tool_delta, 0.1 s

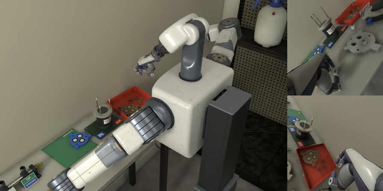R -3 1044 1547, 0 100 0, -97 0 25, 15, tips 17 26 106, 17 68 108, 6 44 74, -10 40 66, -21 39 59. L -165 1222 1120, 0 100 0, 50 0 -86, 17, tips 17 -25 106, 17 -69 108, 6 -44 74, -10 -40 66, -21 -39 60. Base. Camera 1227, -1 61 80, 100 1 0

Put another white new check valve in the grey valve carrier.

R500500500500500500501t500499500i500501500m500500500r500500500l501500500 L500500500500500500495t501495500i501505500m500500500r500500500l500500500
